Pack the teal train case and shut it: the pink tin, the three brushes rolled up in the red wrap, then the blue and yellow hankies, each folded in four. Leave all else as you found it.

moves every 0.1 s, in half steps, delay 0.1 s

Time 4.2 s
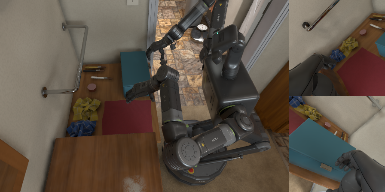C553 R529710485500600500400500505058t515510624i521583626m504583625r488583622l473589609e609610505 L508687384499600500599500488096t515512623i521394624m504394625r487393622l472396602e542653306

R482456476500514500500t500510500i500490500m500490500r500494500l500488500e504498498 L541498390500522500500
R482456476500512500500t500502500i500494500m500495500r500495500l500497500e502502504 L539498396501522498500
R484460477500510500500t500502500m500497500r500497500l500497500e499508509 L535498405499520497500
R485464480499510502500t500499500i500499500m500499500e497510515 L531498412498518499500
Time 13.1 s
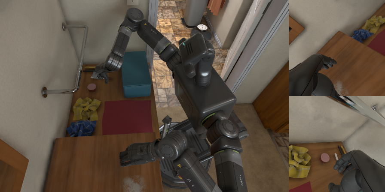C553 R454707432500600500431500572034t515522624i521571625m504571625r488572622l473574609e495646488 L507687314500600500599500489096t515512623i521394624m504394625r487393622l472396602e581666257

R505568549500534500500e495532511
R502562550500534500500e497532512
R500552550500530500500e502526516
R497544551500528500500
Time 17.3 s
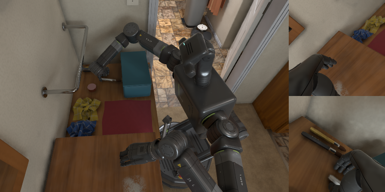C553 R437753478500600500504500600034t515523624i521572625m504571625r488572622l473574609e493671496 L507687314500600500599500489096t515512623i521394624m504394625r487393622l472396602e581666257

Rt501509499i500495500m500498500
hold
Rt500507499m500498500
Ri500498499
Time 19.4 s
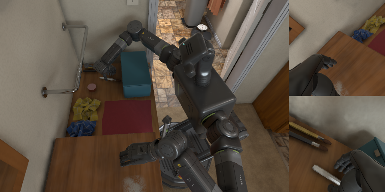C553 R449748477500600500517500598040t515519625i521574626m504574625r488575622l472577609e498671501 L506687314500600500599500489096t515512623i521394624m504394625r487393622l472396602e581666257

R504518501t501515497i500492498m500497499
R502516501t500503500i500498500m500497500
R502510501501500498500t500508499i500496500m500497500
Rt499495501i500502501m500499500
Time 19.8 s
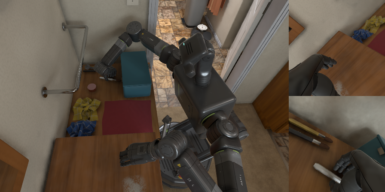C553 R449752477500600500517500599025t516529623i521568624m504571625r488570622l472572609e497672500 L507687314500600500599500489096t515512623i521394624m504394625r487393622l472396602e581666257

Ri500501501
hold
Rm500500501
Rt500503501i500494500m500496501r500495500l500495500
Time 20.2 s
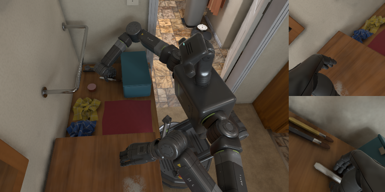C553 R449753477501600500517500598030t515525624i521570626m504570625r488570622l472572609e497673500 L507687314500600500599500489096t515512623i521394624m504394625r487393622l472396602e581666257

Ri500493499
Rt500504500i500493499m500495499r500495500l500495500
Rt500506500i500494500m500494500r500495500l500495500
Rr500495500l500495500
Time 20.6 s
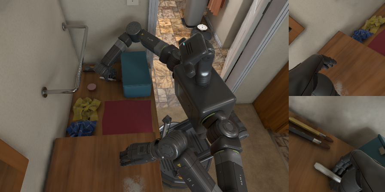C553 R449753477501600500517500598021t515528625i521562625m504565625r488565622l472567609e497672500 L507687314500600500599500489096t515512623i521394624m504394625r487393622l472396602e581666257

Rt500505500i500495500m500495500r500495500l500495500
Rt500501500i500496500m500494500r500494500l500495500
Ri500499500m500494500r500494500l500495500
Rt500503499i500498499m500500499r500494500l500494500
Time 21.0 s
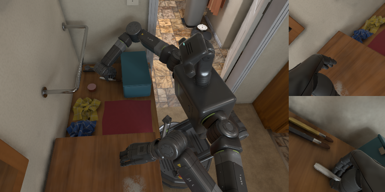C553 R449752477501600500517500598013t515530625i521559626m504559626r487559622l472560609e497672500 L507687314500600500599500489096t515512623i521394624m504394625r487393622l472396602e581666257

Rt501510497i500496498m500500499r500499499
Rt501516496i500493498m500500499r500499499
Rt501518495i499491497m500497499r500498499
Rt501516495i499490497r500498499
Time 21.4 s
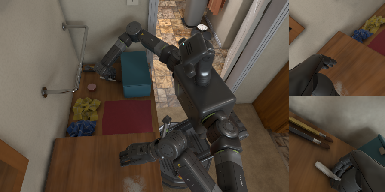C553 R449753477501600500517500598012t516533625i521559626m504559625r487557622l472555609e497672500 L507687314500600500599500489096t515512623i521394624m504394625r487393622l472396602e581666257

Rt500515495m500496498
hold
hold
R498484499499498502500
R494470498499494502500e503486502
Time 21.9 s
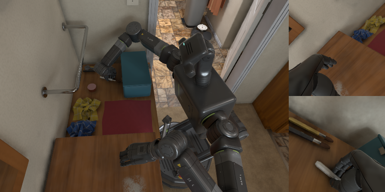C553 R449753477501600500517500598011t515533625i521559626m504559625r487557622l472555609e497672500 L507687314500600500599500489096t515512623i521394624m504394625r487393622l472396602e581666257

R491460496499492502500
R490462490500490500500
R491468474500486500500
R494474452500480500500
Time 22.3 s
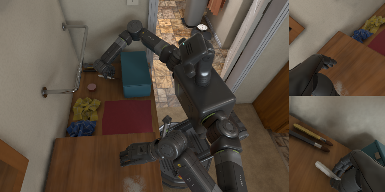C553 R447746476500600499512501599011t515533625i521559626m504558625r487557622l472555609e498670500 L507687314500600500599500489096t515512623i521394624m504394625r487393622l472396602e581666257

R500480422502472501500
R500482401502466501500e462480452
R503486393500464500500
R504488394500464500500
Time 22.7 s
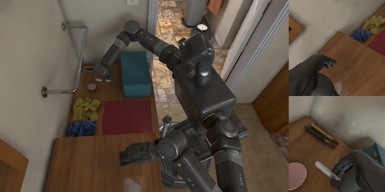C553 R446742462500600500493500600011t515533625i521559626m504558625r487557622l472555609e493667494 L506687314500600500599500489096t515512623i521394624m504394625r487393622l472396602e581666257

R509492405500466500500
R511492413499468502500t499515495
R516494416497468501500e475488452
R520494417498468499500
